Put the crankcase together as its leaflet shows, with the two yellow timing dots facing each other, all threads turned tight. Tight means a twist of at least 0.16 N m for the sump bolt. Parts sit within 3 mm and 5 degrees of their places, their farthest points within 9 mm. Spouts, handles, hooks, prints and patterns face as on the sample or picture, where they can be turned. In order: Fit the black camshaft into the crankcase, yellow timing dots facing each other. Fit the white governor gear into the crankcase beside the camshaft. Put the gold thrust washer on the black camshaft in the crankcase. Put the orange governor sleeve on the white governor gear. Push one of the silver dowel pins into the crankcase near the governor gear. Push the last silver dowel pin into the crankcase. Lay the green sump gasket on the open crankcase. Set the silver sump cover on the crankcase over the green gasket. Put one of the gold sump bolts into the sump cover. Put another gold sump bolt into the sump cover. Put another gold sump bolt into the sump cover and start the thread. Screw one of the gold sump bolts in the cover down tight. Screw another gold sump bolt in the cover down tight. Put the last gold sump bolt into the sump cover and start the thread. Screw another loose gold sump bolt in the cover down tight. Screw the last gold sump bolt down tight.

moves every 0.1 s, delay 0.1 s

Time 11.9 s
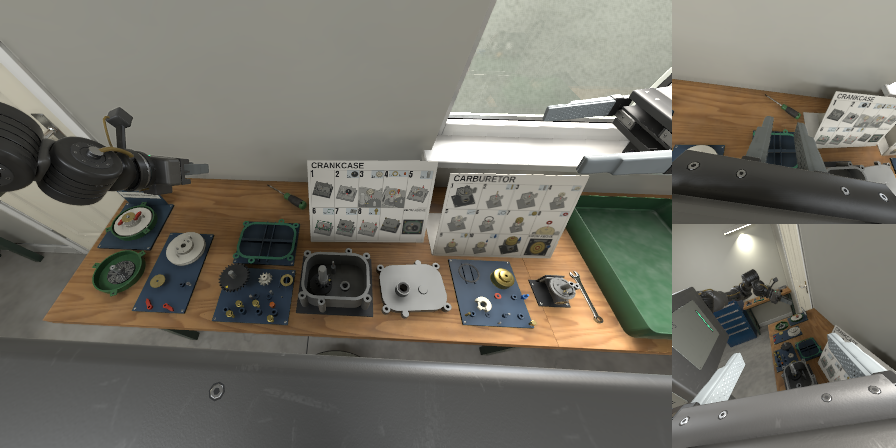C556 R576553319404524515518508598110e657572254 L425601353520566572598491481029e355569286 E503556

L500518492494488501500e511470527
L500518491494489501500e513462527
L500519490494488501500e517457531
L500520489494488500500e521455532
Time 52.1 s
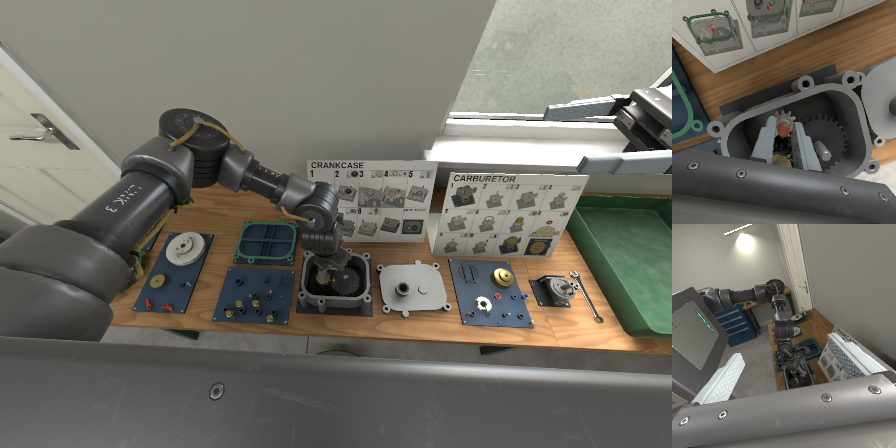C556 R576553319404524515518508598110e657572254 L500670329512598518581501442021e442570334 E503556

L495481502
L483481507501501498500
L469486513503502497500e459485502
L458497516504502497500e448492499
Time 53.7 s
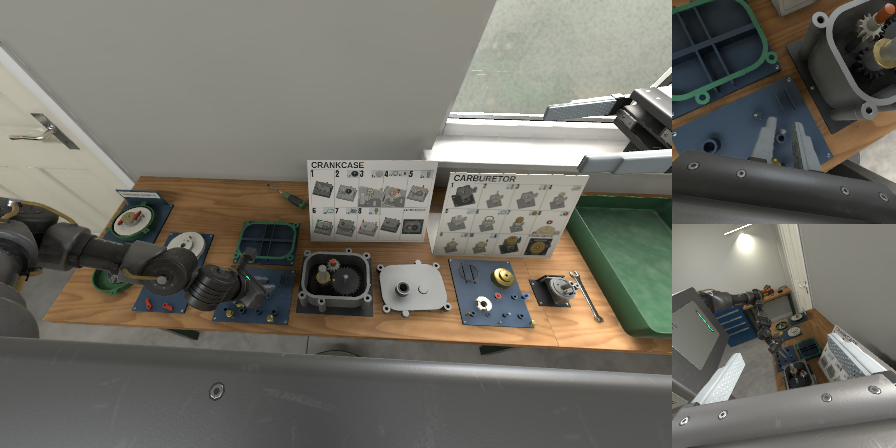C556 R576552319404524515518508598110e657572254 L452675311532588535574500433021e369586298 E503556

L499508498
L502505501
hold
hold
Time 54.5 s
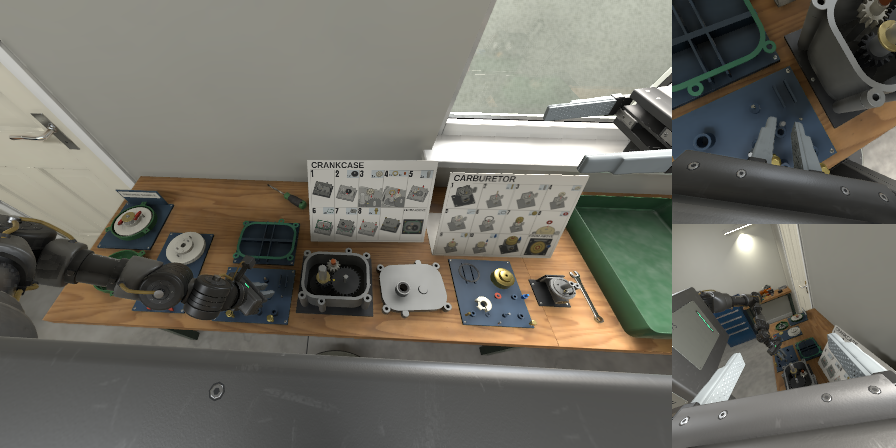C556 R576552319404524515518508598110e657572254 L453680311533587536574500432018e370589296 E503556

L503511504
L502509502
L502506501
hold
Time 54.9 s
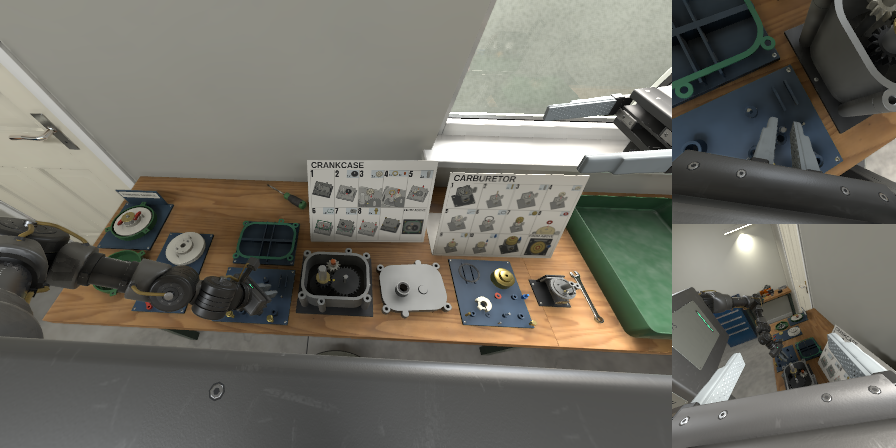C556 R576552319404524515518508598110e657572254 L454684312533587536573500432018e372592296 E503556

L500501501
hold
hold
hold
L500499499500500500482
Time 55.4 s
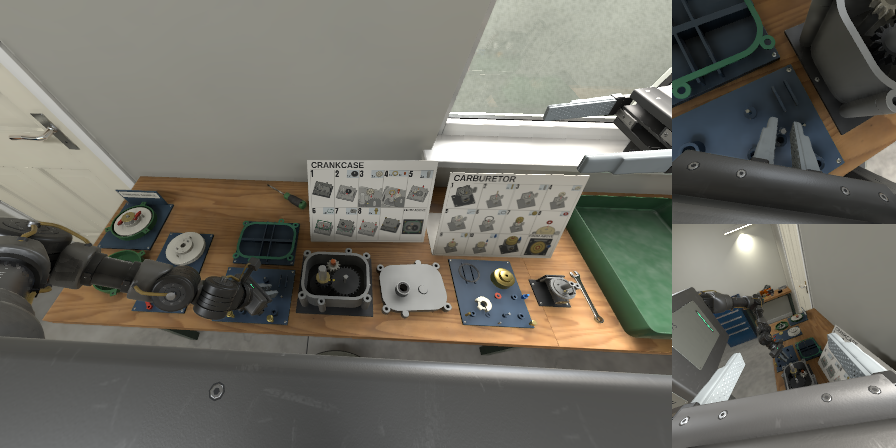C556 R576552319404524515518508598110e657572254 L454684312533587536574500432018e372592296 E503556

hold
L499500500
hold
hold
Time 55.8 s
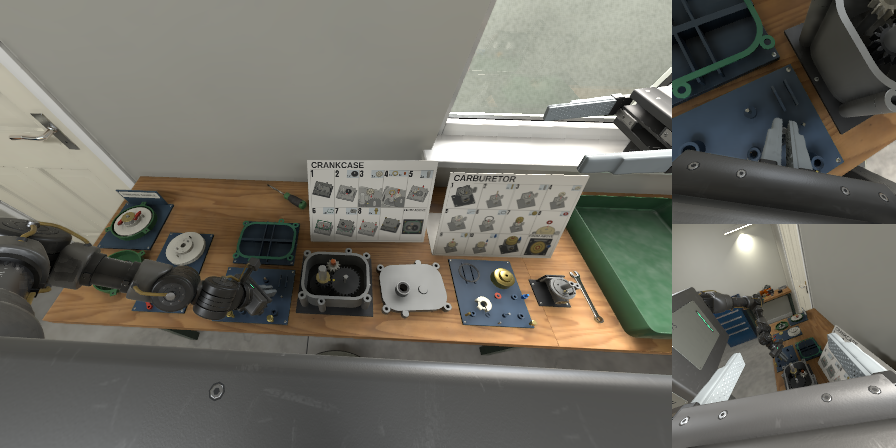C556 R576552319404524515518508598110e657572254 L454684312533587536574500432007e372592296 E503556

L500500500
L500494500
L500484500
L501471501e495480507
L503460502e497471514
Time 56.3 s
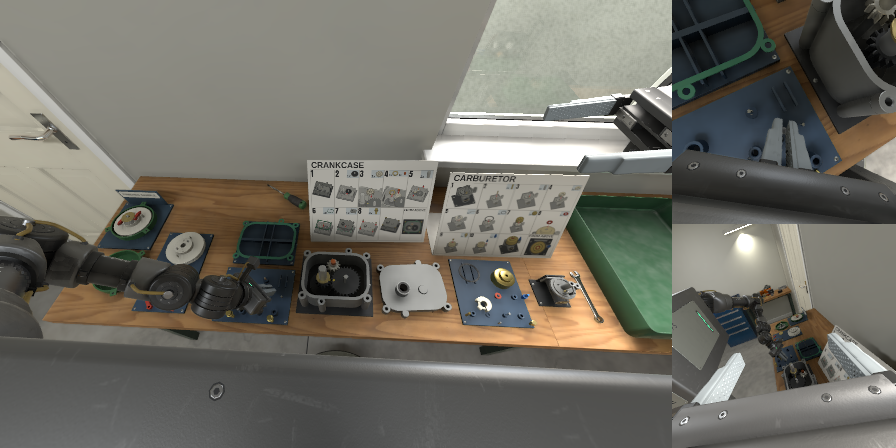C556 R576552319404524515518508598110e657572254 L454681312533587536574501432007e371590296 E503556

L510458510e507467527
L521466522499501500500e524469540
L531477533499502500500e540471548
L538488539e549478547
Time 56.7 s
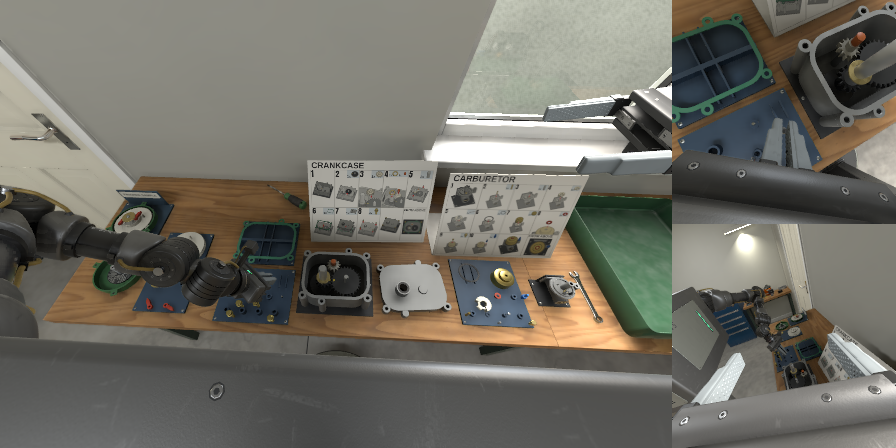C556 R576552319404524516518508598110e657572255 L458665316534587536573500432007e374578307 E503556

L543495539500502500500e553485540
L547497534500502500500
L550497528501502500500
L553497521501502500500
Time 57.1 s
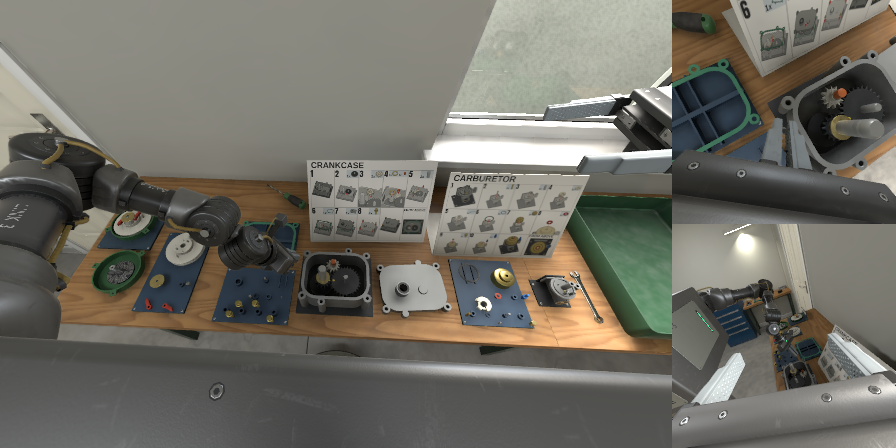C556 R576552319404524515518508598110e657572254 L478662333535587534571500430007e401571326 E503556

L556498514500502500500
L557498508500502500500e559498516
L553499505500502500500
L546501503501502500500
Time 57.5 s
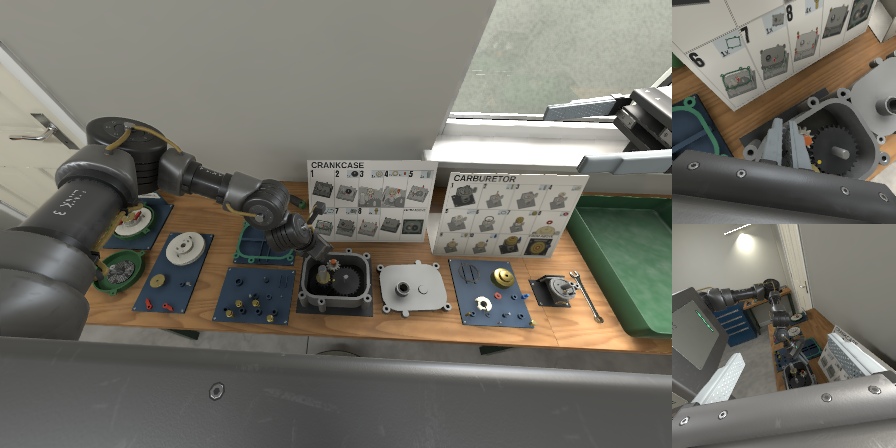C556 R576553319404524515518508598110e657572254 L498661338535587534569500428007e419571332 E503556

L532504501
L516506501
L504507501
hold
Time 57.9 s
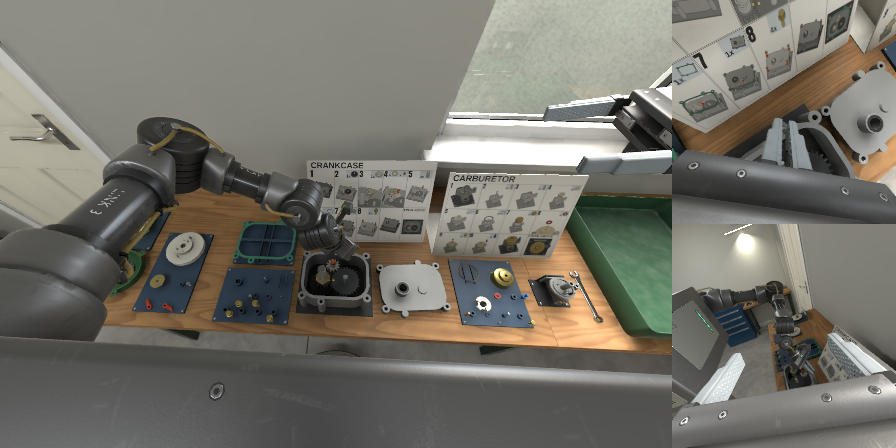C556 R576553319404524515518508598110e657572254 L512663339536587534568501427007e432573333 E503556

L499501500
hold
hold
L500501500
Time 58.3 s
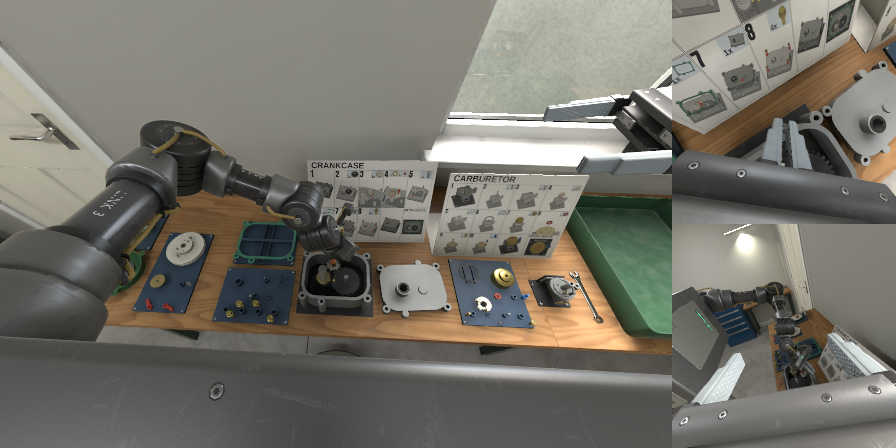C556 R576553319404524515518508598110e657572254 L512664339536587534568500427007e433574333 E503556

L500503500
L500505500
L500506499
L500506499
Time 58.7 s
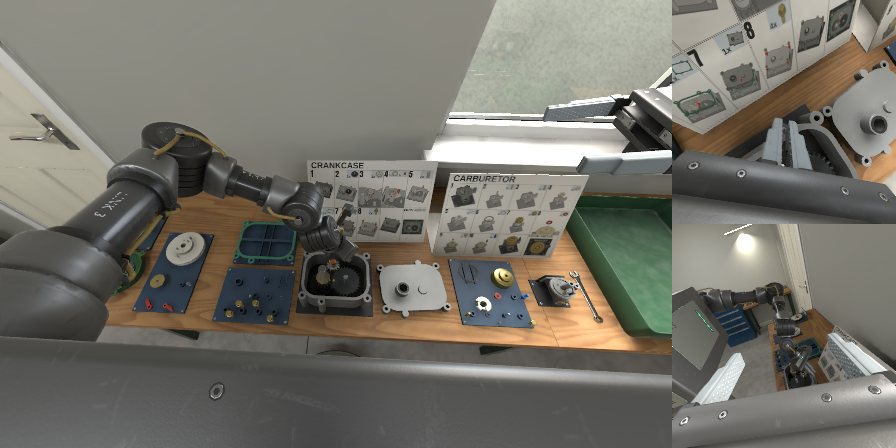C556 R576553319404524515518508598110e657572254 L513665339536587534568500427007e433575332 E503556

L500506500
L500506500
L500509500
L500510500
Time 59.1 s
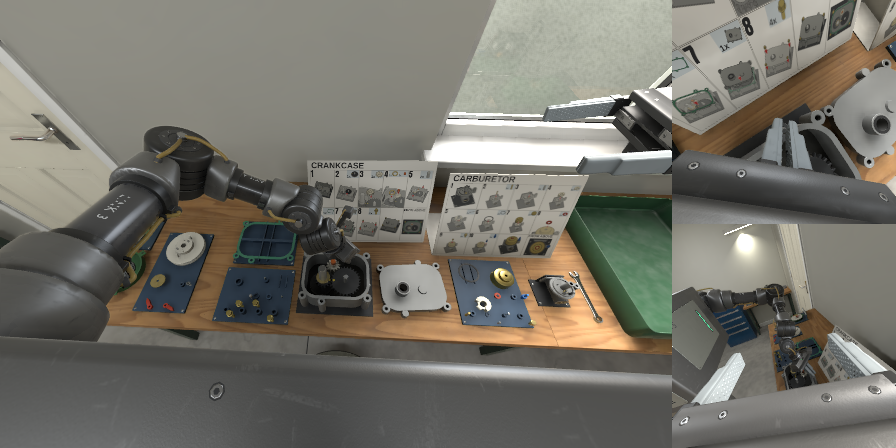C556 R576553319404524515518508598110e657572255 L513667340536587534568501427007e433576333 E503556

L500511500
L500513500
L500501501500500500500
L500499500499500501500
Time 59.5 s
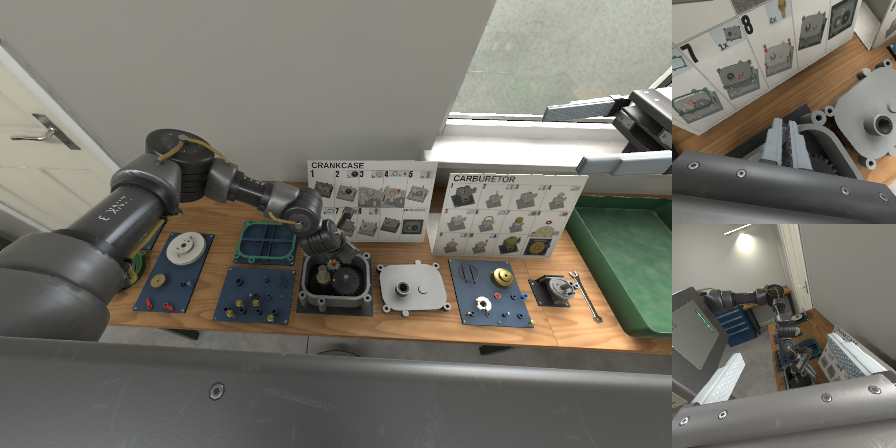C556 R576553319404524516518508598110e657572255 L513668340537586535568501427007e433578333 E503556

hold
hold
hold
hold
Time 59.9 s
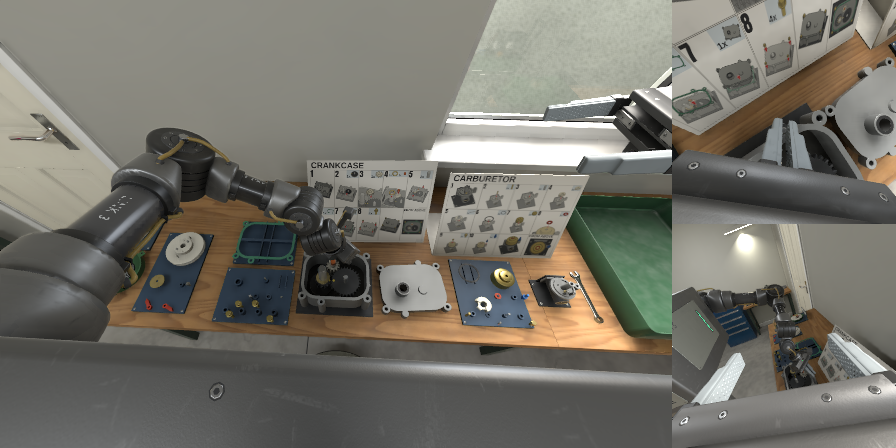C556 R576553319404524515518508598110e657572254 L513668339536587534568501427007e433577332 E503556

L500500500
hold
hold
hold
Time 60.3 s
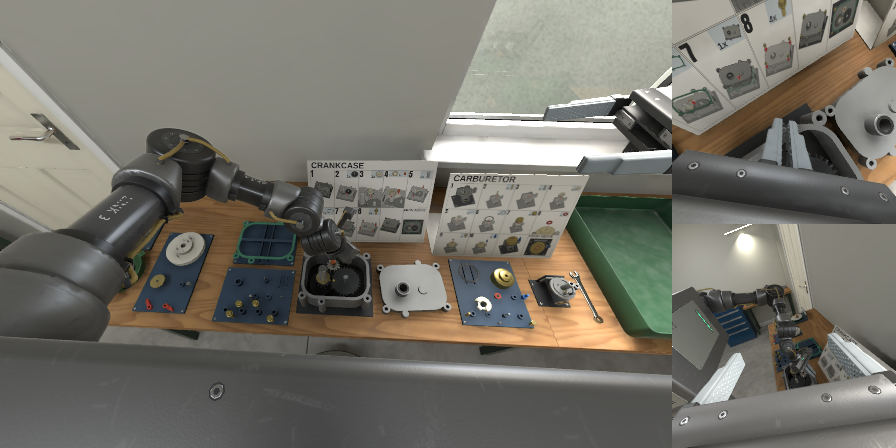C556 R576553319404524515518508598110e657572254 L513668339536587534568501427007e433577332 E503556

hold
L500500500500500500510
hold
hold
hold
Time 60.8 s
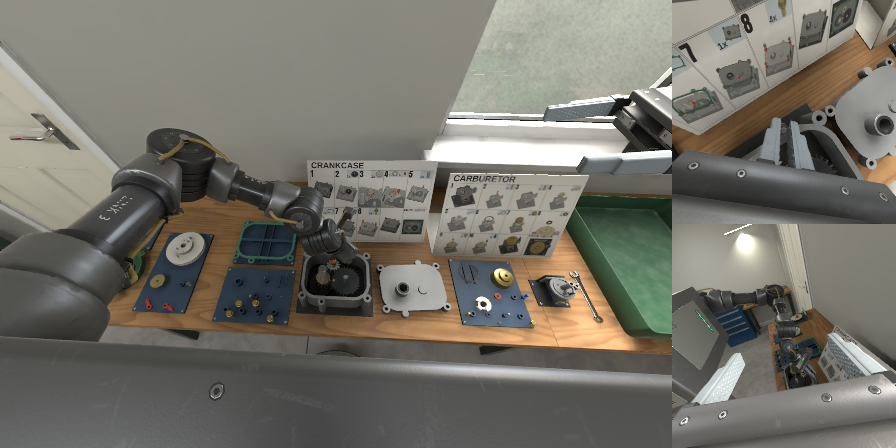C556 R576553319404524515518508598110e657572254 L513668340536587534568501427016e433577332 E503556

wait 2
L499496500
L499489499499500500500
L499487500496501503500
L498491501493501507500
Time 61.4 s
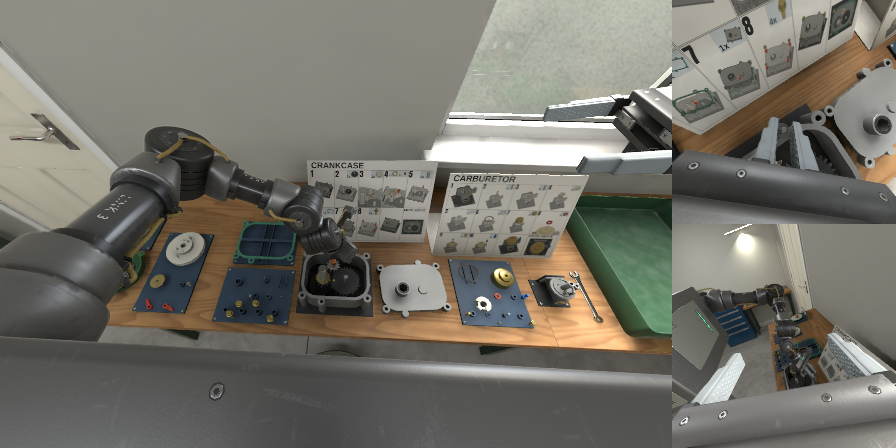C556 R576553319404524515518508598110e657572254 L513665339535587533568500427017e434574333 E503556

L497497501490500510500
L496500502488500513500
L496501502487500514500
L496501502488500514500
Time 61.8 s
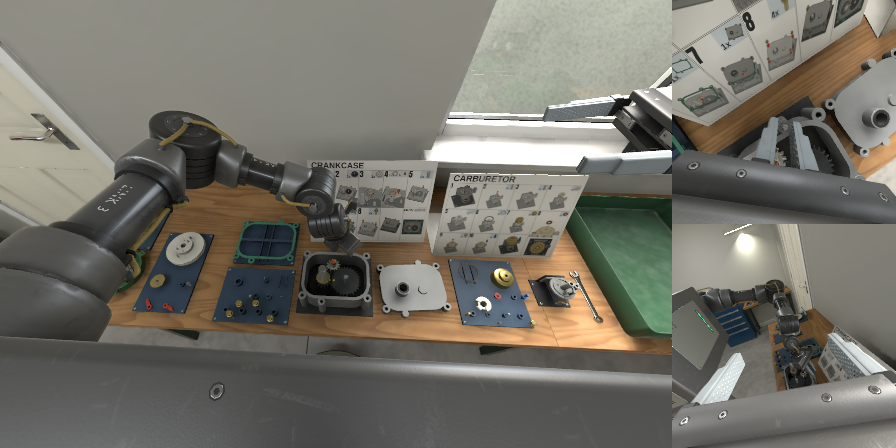C556 R576553319404524515518508598110e657572254 L511664340522596519567500426017e443568334 E503556

L495501501488500513500
L495501500488500512500
L497502501491500510500
L499505501495500506500
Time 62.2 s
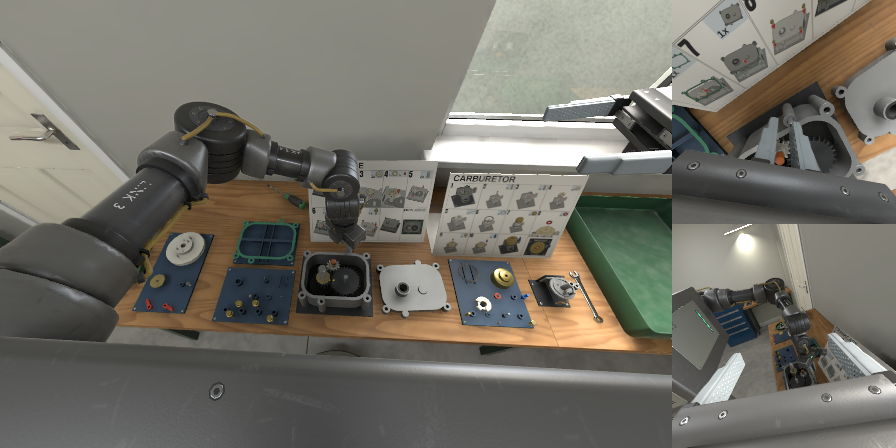C556 R576553319404524515518508598110e657572254 L510664340504600502567499426017e455566333 E503556

L499508500
L498510500499500501500
L498512499
L498516499
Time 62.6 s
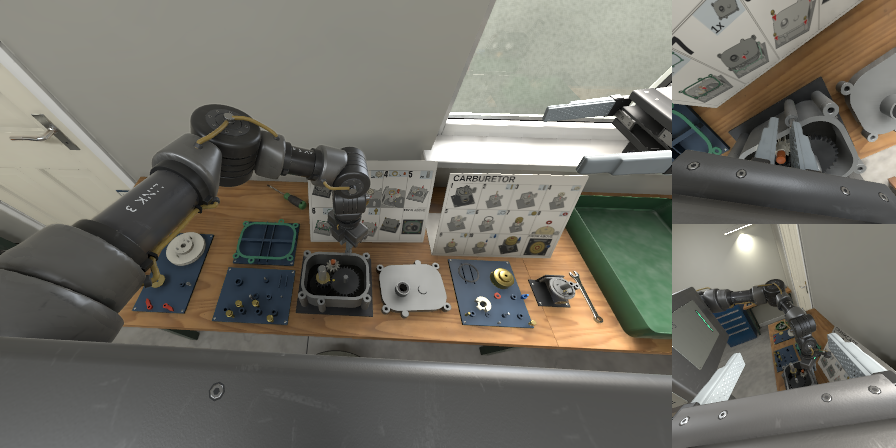C556 R576553319404524515518508598110e657572254 L510666341500600499567499426017e457567332 E503556

L498516500
hold
hold
hold
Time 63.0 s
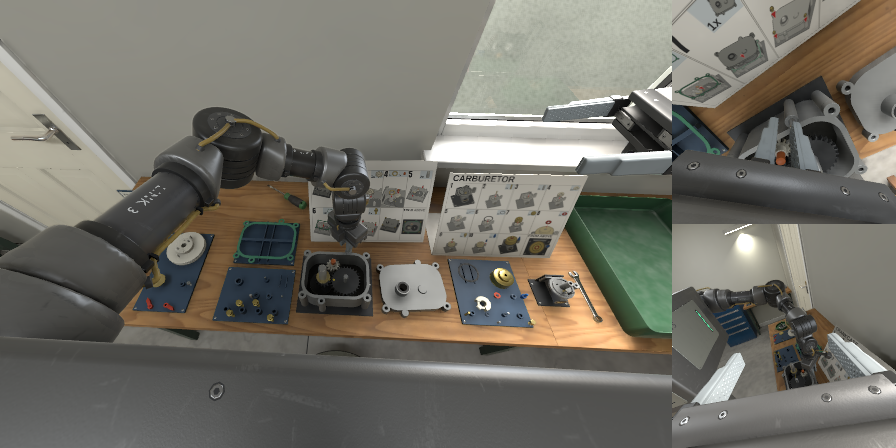C556 R576553319404524516518508598110e657572255 L510667341501600498567498426017e457568333 E503556

L498515500
L498517500
L497519500
L497521500
hold
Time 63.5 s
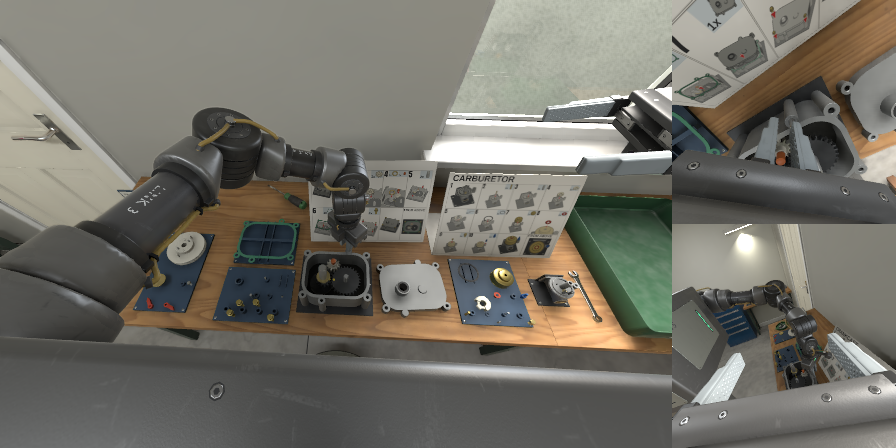C556 R576553319404524516518508598110e657572256 L510667342501600499567498426017e457568333 E503556

hold
L498515500
L498509500
L499501499
L501495498
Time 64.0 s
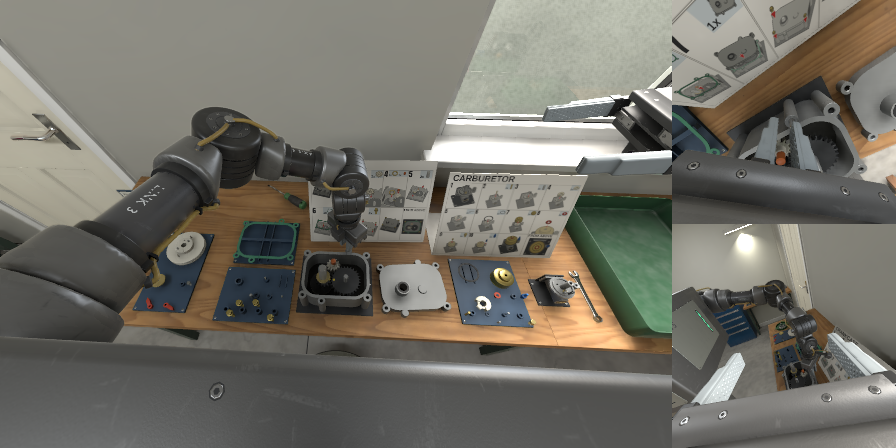C556 R576553319404524516518508598110e657572255 L510667341501600498567498426017e457568333 E503556

L504495495
L506497493
L505504494501500500500
L502509498
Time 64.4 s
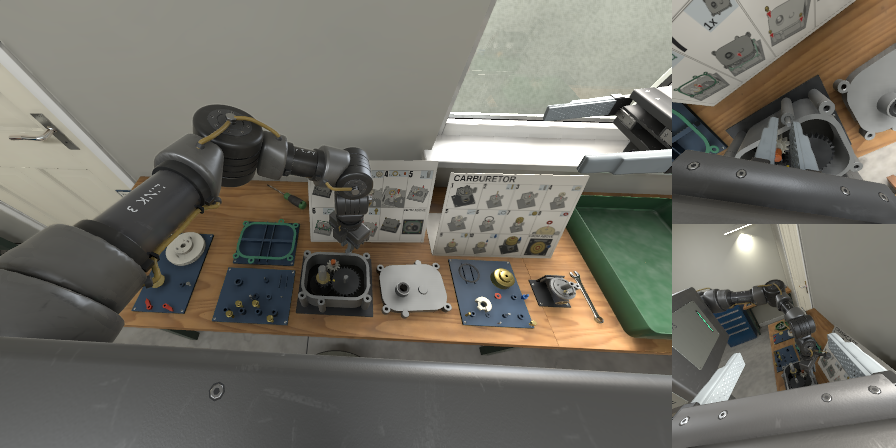C556 R576552319404524515518508598110e657572254 L511665339500600499567499426017e458567332 E503556

L500511501
L499509501
hold
L500501499
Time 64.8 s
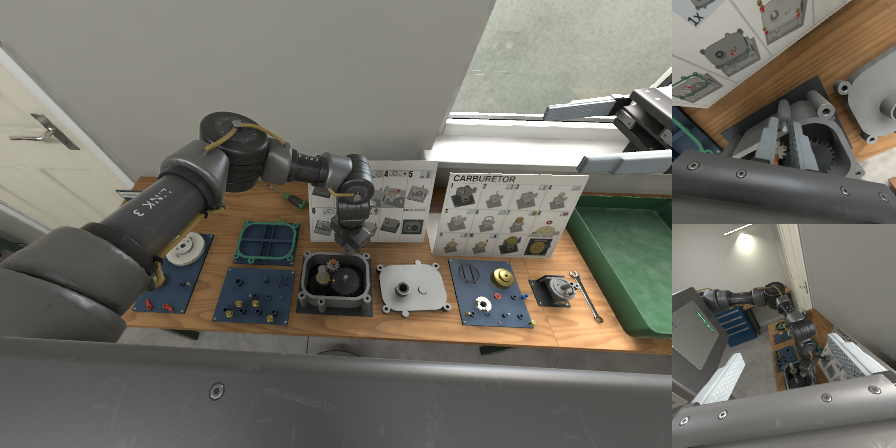C556 R576553319404524515518508598110e657572254 L511669338500600499567499426017e459570331 E503556

hold
hold
hold
L500500500500500500483
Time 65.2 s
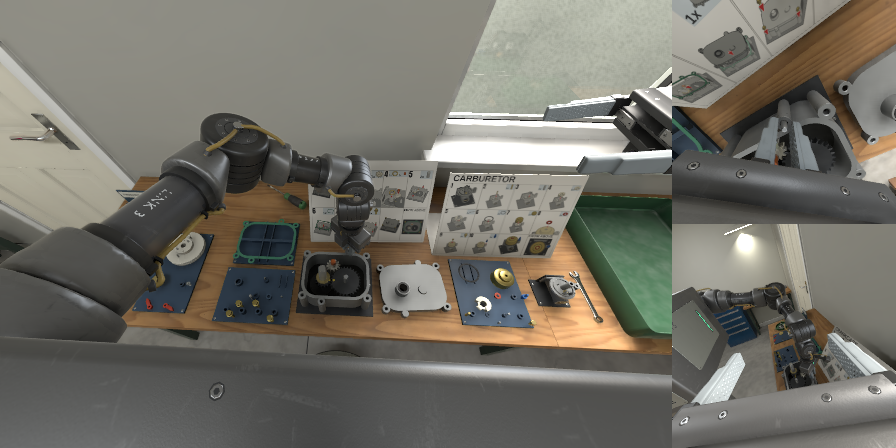C556 R576553319404524515518508598110e657572254 L511669338500600499567499426017e459570331 E503556

hold
hold
L499500500
hold
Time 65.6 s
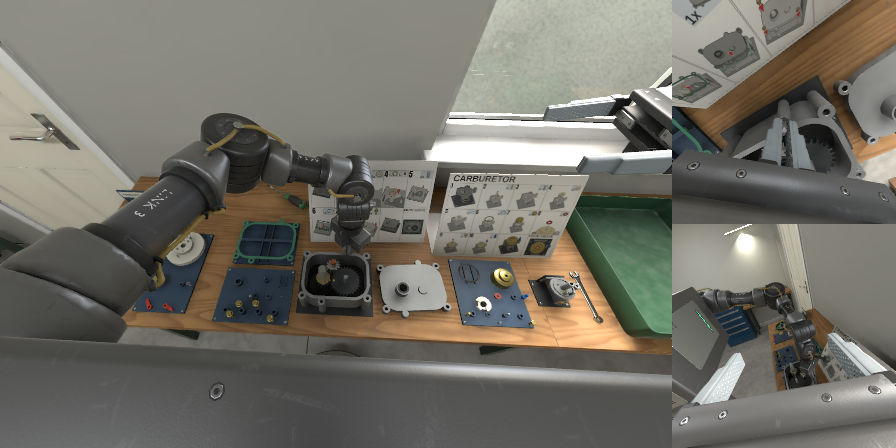C556 R576553319404524515518508598110e657572254 L511669338500600499567500426007e459570331 E503556

L499499500
L499498500
hold
hold
L500500499
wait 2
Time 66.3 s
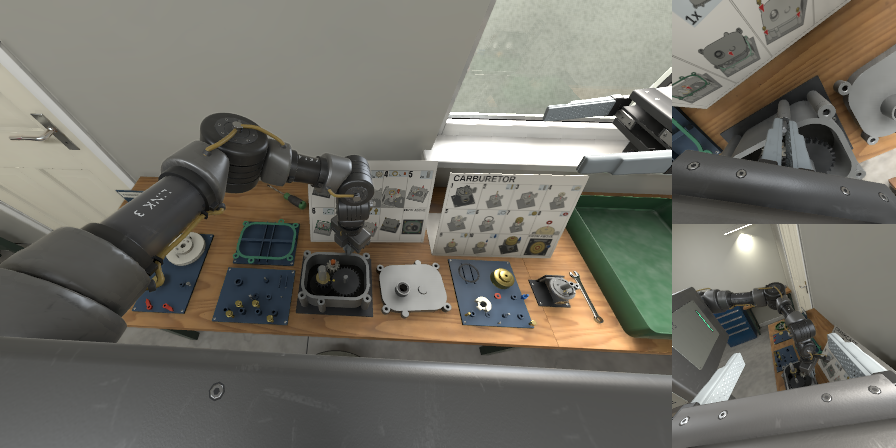C556 R576553319404524515518508598110e657572254 L511669338500600499567499426007e459570331 E503556

hold
L499500499500500500512
hold
hold
L500500500
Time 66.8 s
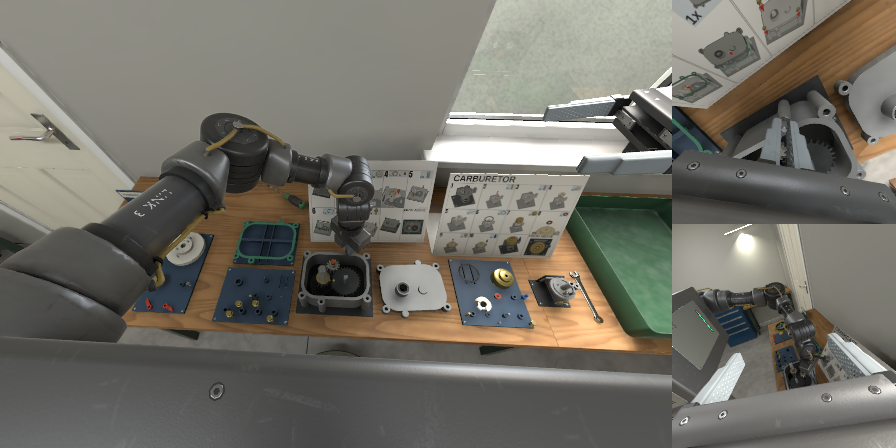C556 R576553319404524515518508598110e657572254 L511669338500600500567500426019e459570331 E503556

L500499500
L500491500
L499482501
L486479500500496500500
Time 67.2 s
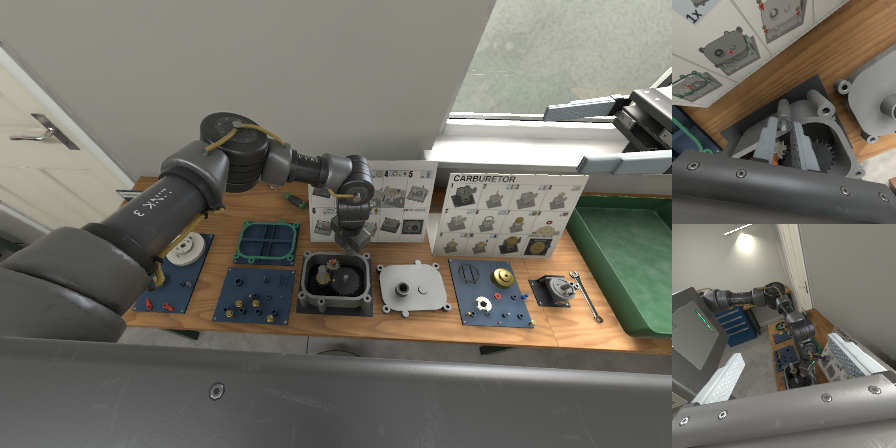C556 R576553319404524515518508598110e657572254 L511667338500600500567500426019e458567332 E503556

L469483497501491499500
L455492496501488499500
L448502495501486499500
L446508493501485499500
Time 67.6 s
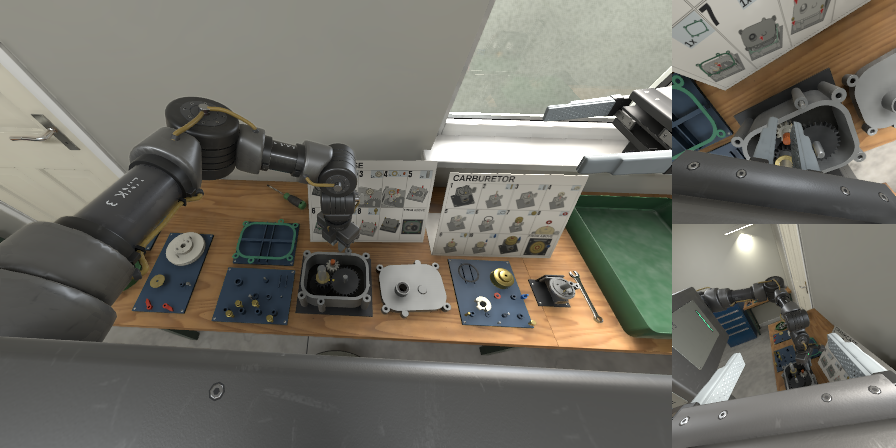C556 R576553319404524515518508598110e657572254 L501661338501600501575500434019e446565334 E503556

L448509491502485499500
L448510488502484500500
L449510484502484500500
L449510480502485500500e453506489
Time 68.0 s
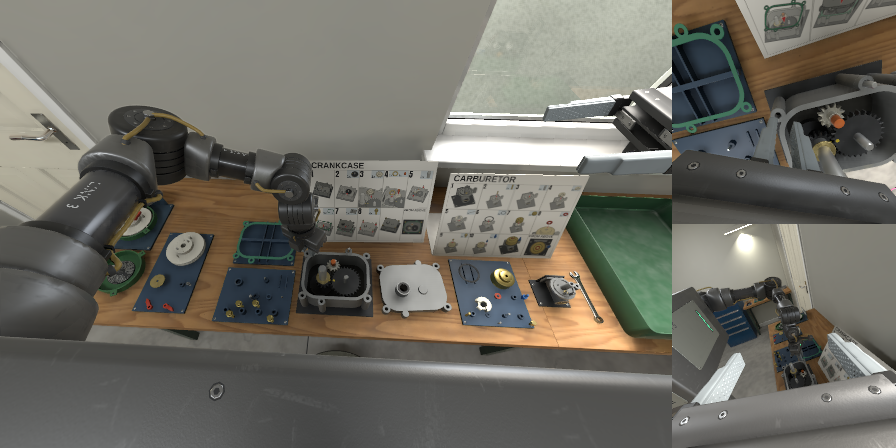C556 R576553319404524515518508598110e657572254 L479665334502600504588500452019e424568333 E503556

L452510476501485499500e455504487
L455510472501485499500e457508484
L457510469502485500500
L458509467502485500500
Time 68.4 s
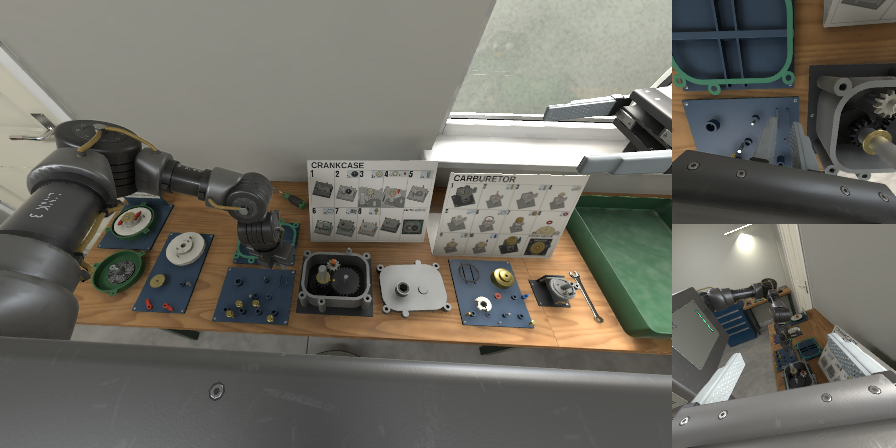C556 R576552319404524515518508598110e657572254 L459669324502600506596500472019e404571327 E503556

L461509467501486499500
L466510471501487499500
L472511476501490500500
L482510485501494500500
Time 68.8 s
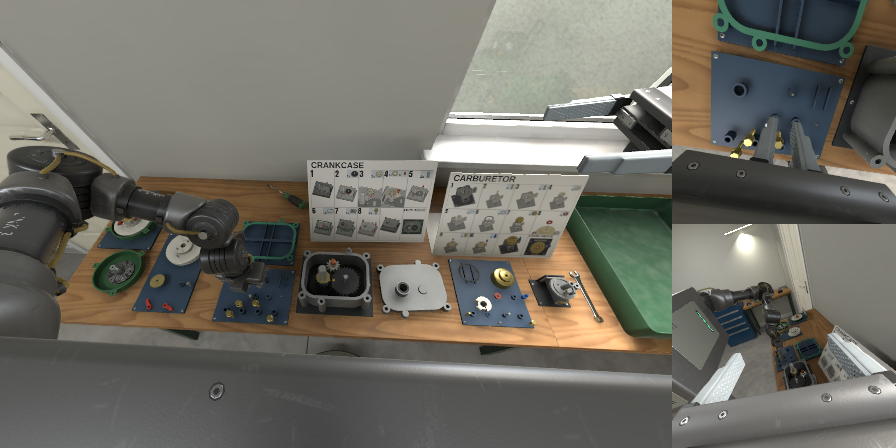C556 R576552319404524515518508598110e657572254 L441673310501600509600500495019e386577316 E503556

L493509494
L499506499
hold
hold
